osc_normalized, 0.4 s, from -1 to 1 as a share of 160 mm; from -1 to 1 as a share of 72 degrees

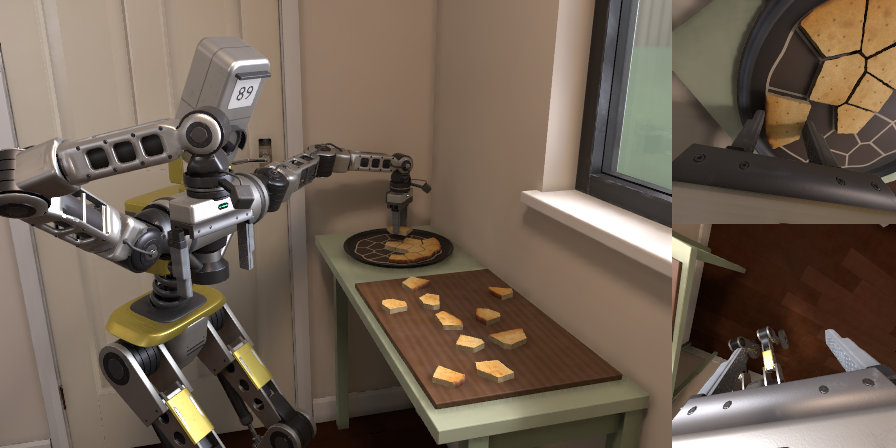R 358 -345 317, 0 0 -100, -13 -99 0, 110. L 187 758 41, 0 0 -100, 3 -100 0, 53. Base. Camera 900 -971 650, -46 83 -31, 88 48 -2

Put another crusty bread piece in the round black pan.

[0.000, 0.000, 0.000, 0.000, 0.000, 0.000, -1.00, 0.003, 0.000, -0.092, 0.000, 0.000, 0.000, 0.05, 0.000, 0.000, 0.000]
